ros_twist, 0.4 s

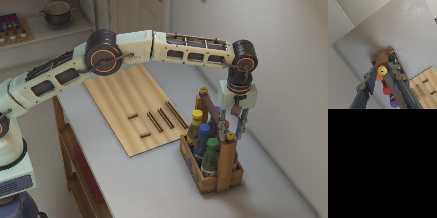R 659 -216 273, 1 1 -100, -95 31 -1, 35. Base. Camera 35 -1055 1309, 32 66 -68, 91 -41 3

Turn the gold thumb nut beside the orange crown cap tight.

twist: {linear: {x: 0.001, y: 0.001, z: -0.001}, angular: {x: -0.02, y: -0.02, z: 1.98}}
gripper: {position: 0.036}
cmd_vel: {linear: {x: 0.000, y: 0.000}, angular: {z: 0.000}}
